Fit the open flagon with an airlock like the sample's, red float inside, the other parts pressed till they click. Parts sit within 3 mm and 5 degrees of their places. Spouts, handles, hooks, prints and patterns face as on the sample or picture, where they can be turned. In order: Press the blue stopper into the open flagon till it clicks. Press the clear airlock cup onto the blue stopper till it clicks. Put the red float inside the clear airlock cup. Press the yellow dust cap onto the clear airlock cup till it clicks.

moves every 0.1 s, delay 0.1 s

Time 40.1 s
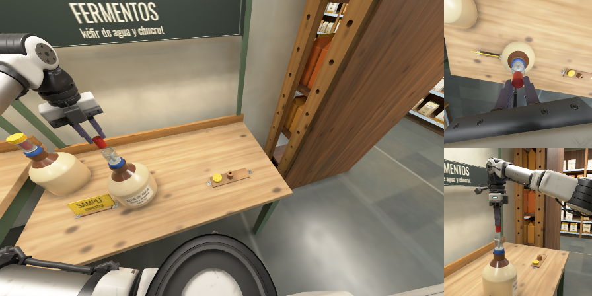C546 R401582331500600500572500569023e414551246

R501515500
R500523500
R500526500e497509495
R500520500
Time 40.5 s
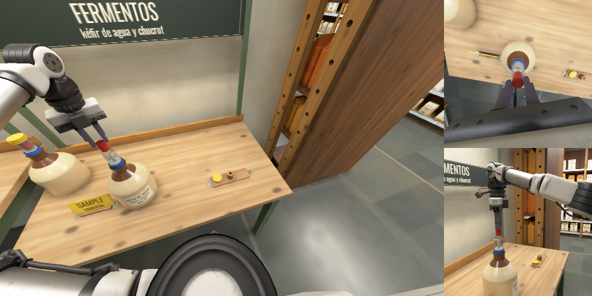C546 R402589331500600500572500569023e412555245

R500512500
hold
R500502500
hold
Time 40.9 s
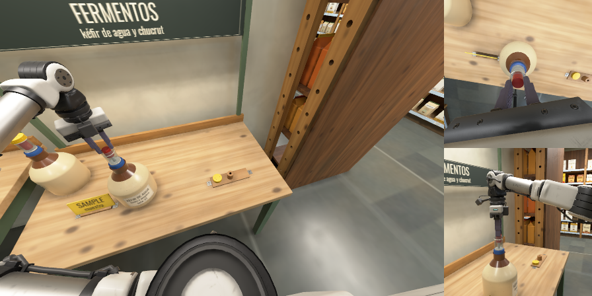C546 R402593331500600500572500569023e412556244

hold
R500499500500500500510
R500499500500500500506
hold
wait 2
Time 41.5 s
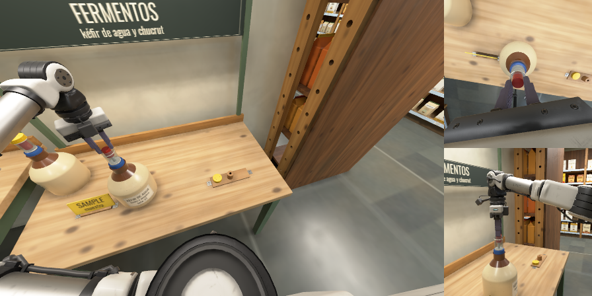C546 R402593331500600500572500569027e412556244

hold
hold
hold
R502494501500500500535
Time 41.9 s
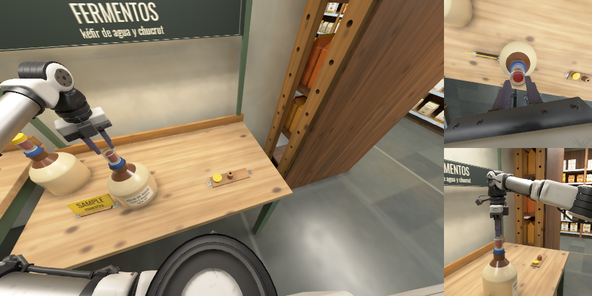C546 R402593331500600500572500569029e412556244

R505488501
R518489504
R532495507
R544502509
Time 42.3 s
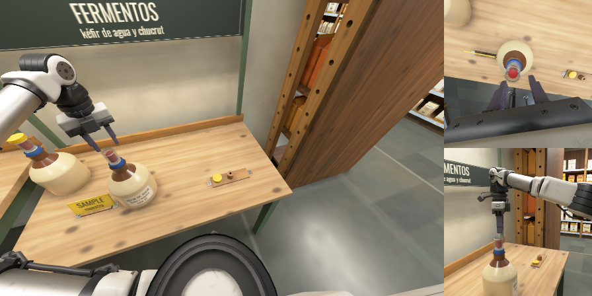C546 R407590332500600500572500569051e413554245

R549507509
R551512510
R550515510
R549518510
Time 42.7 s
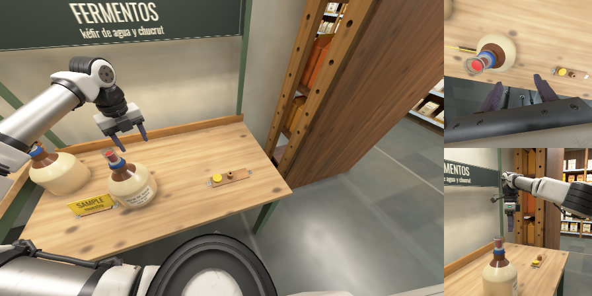C546 R430594338499600500572500569064e413554251

R548519510
R548521509
R547522509
R546524509
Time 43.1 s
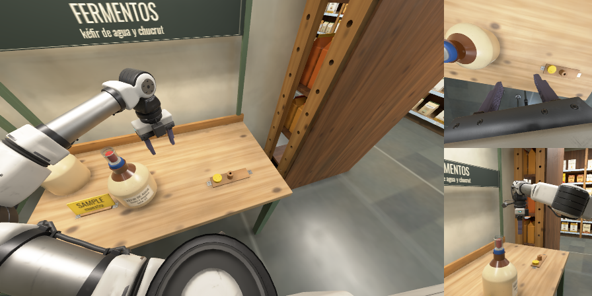C546 R448601342499600500572500569064e414555258

R545526509
R544528509
R543530508
R541532508
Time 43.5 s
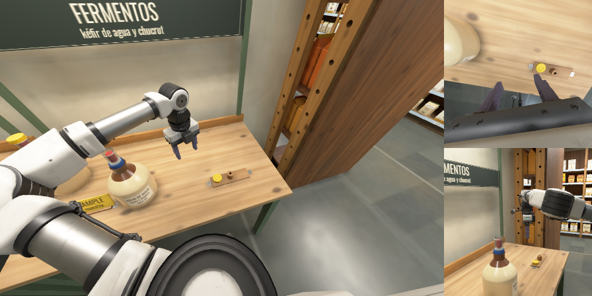C546 R469615347499600500572500569064e417558274

R539534508
R536537507
R533539506
R529542506
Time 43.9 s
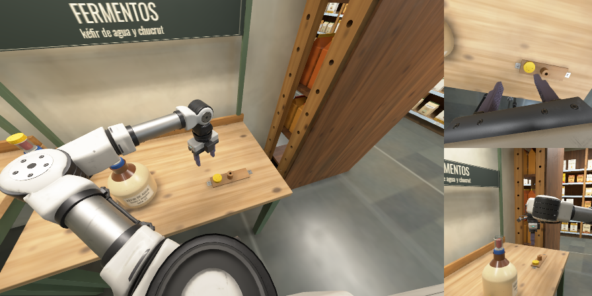C546 R484630351499600500572500569064e421565287

R525545505
R518547503500500499500
R512545502
R506535501
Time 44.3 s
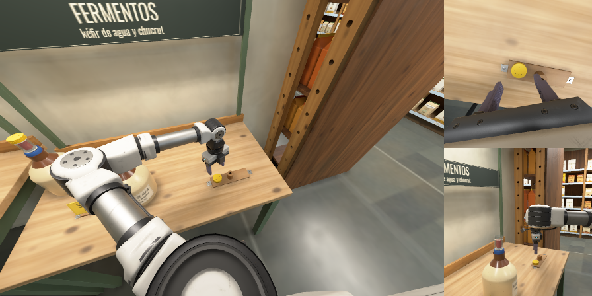C546 R492650352500600500572500569064e425575295

R502523500
R500511500
hold
hold
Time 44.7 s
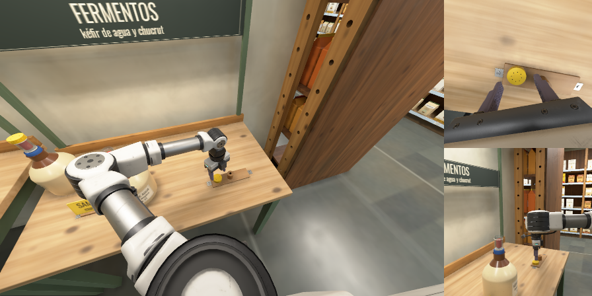C546 R493656353500600500572500569064e426578296

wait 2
R498508499
R497517498
R497521499
R499519500
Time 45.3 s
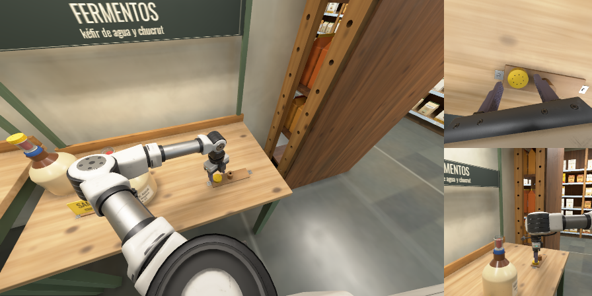C546 R492662352500600500572500569064e426580296

R500512500
hold
hold
R500500500500500500470
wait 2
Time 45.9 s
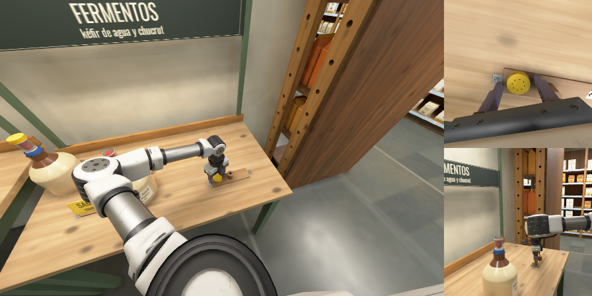C546 R492665352500600500572500569064e426582296

hold
hold
hold
hold
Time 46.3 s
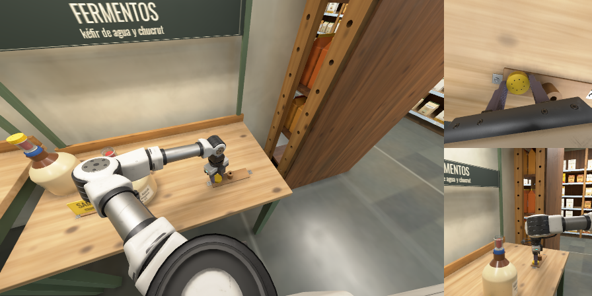C546 R492665352500600500572500569045e426582296

hold
R500491500500499500500
R500480500500498500500
R497465499500496500500
R493454499500495500500
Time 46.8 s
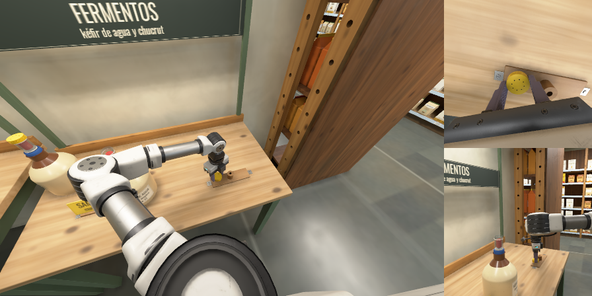C546 R492659352500600500571500571045e426580296

R487449498500495500500
R481449496500495500500
R475450495499495500500
R471452495499495500500
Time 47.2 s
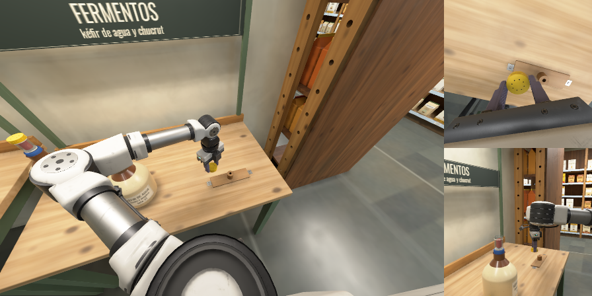C546 R486638351500600501565499576045e422568289

R467456494500494500500
R464458493500494500500
R461460492500494501500
R460463492500494501500
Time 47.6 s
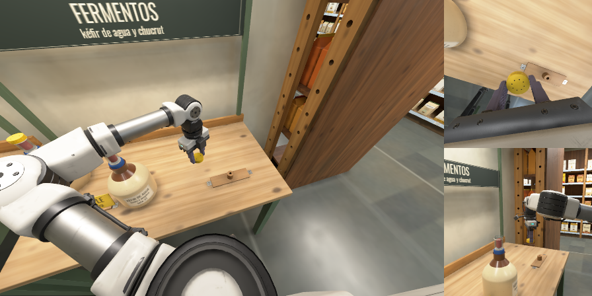C546 R469616347500600500558500582045e417557273

R458465492500494500500
R456467492499494500500
R454469492499494500500
R453470491500495500500
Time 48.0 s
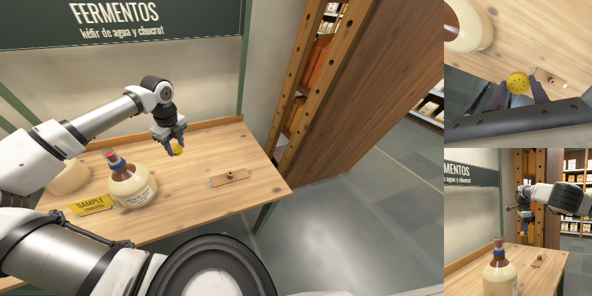C546 R453604343500600500551500586045e415553263

R452472491500495501500
R451474491500495501500
R450477490500496501500
R449479490500497500500
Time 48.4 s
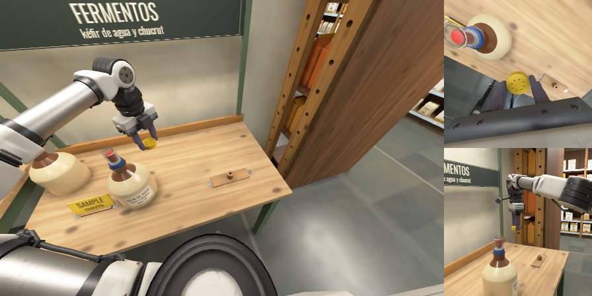C546 R433592338500600500545500589045e414550253

R448481490
R448484490
R451491490
R459498492
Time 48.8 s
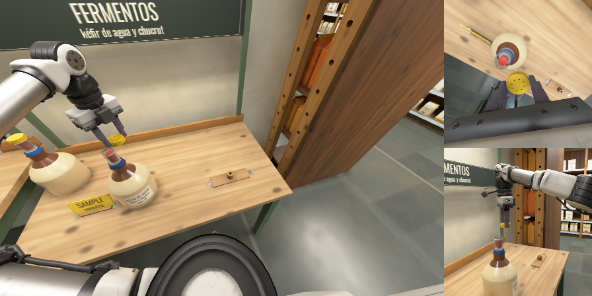C546 R409584332501600500543499590045e414550246

R474507495
R489513498
R497511500
R500504500500500501500
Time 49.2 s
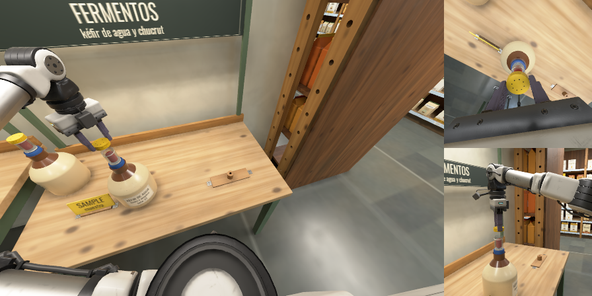C546 R402588331501600500543500590045e413552245

hold
hold
hold
R500507501
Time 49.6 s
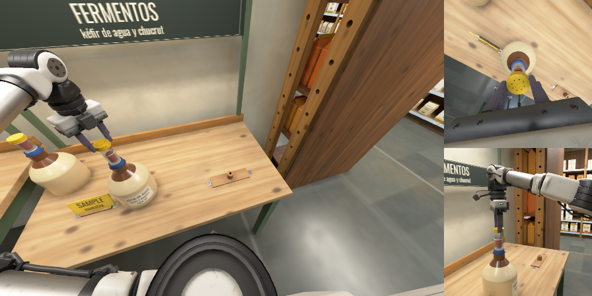C546 R402588331500600500543500590045e413552244

R500513502
R500517501
R500517500
R500517500
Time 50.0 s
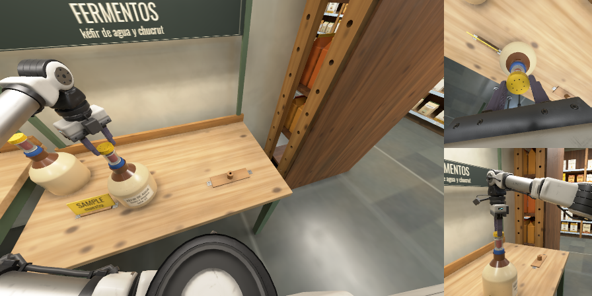C546 R402593331500600500543500590045e413554244

R500515500
R500515500
hold
hold
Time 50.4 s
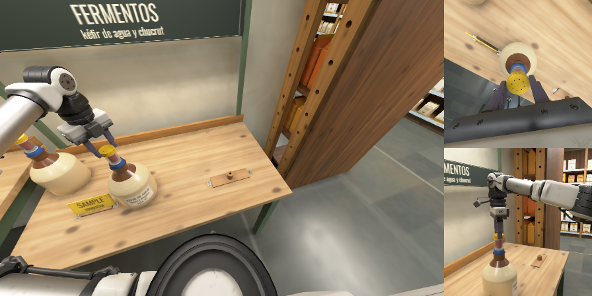C546 R401595332499600501543500590045e412556244

R500516500
R500518500
hold
hold
R500519500
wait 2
R500512500
R500506500499500498510
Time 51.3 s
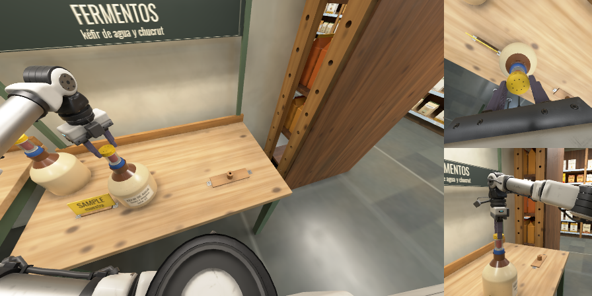C546 R401595332499600501543499590045e412556244

R501505500499500499509
hold
hold
hold
hold
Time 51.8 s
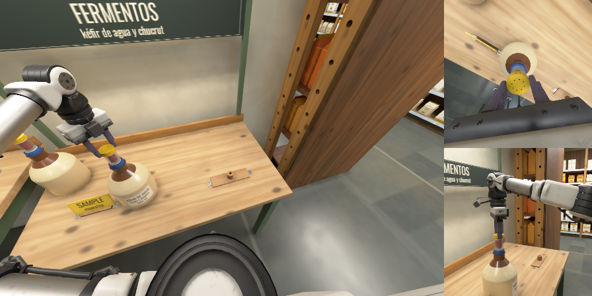C546 R401595331499600501543500590045e412556244

hold
hold
hold
R499499500
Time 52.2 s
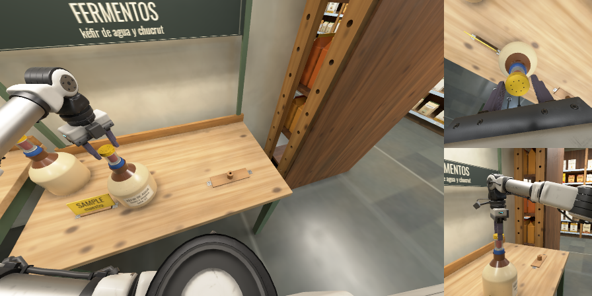C546 R402596331500600500543500590054e412556244

hold
R500500500
hold
R500499500500501500526
R500491500500504500500
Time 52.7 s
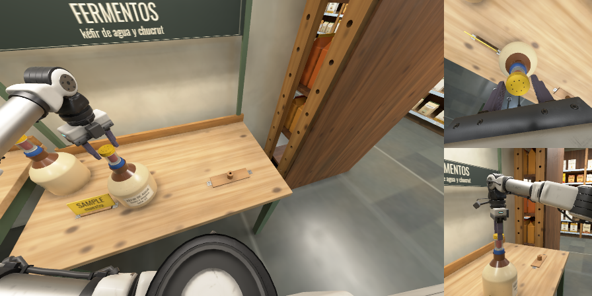C546 R401596331500600500543500590054e412556244

R500481500500508500500
R501467497500511500500
R501456494500514500500
R502452486500515500500
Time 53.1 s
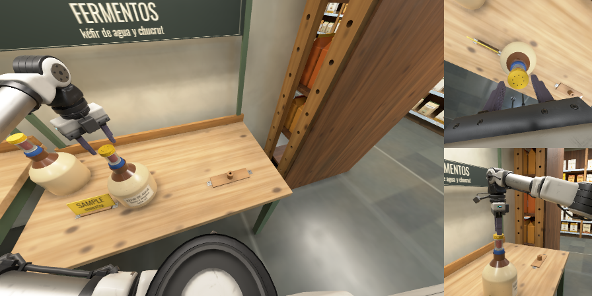C546 R402588331500600500552500585054e413553244

R503456480499514500500
R502468479499512500500
R502480484500510500500
R501491492500506500500
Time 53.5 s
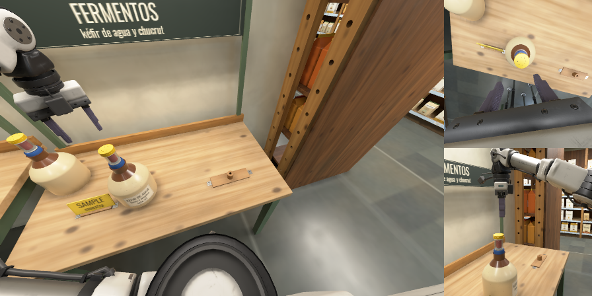C546 R403570323500600500568500573071e416546242

hold
hold
R500501500
hold
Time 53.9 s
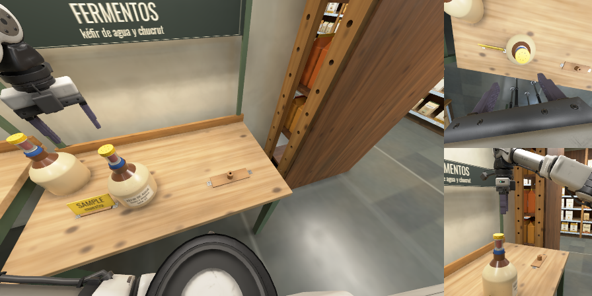C546 R403568321500600500572500569080e416545240

hold
hold
hold
hold
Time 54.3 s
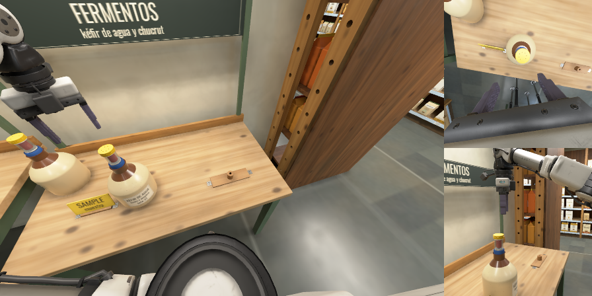C546 R403568321500600500572500569080e416545240

hold
hold
hold
hold
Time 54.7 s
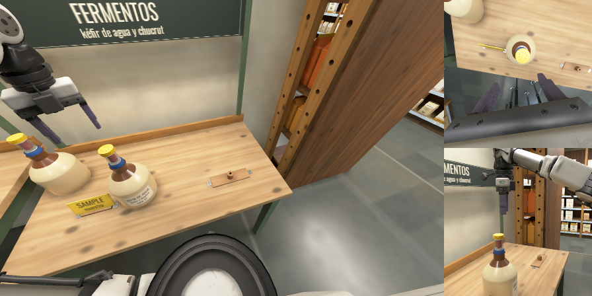C546 R403568321500600500572500569080e416545240

done
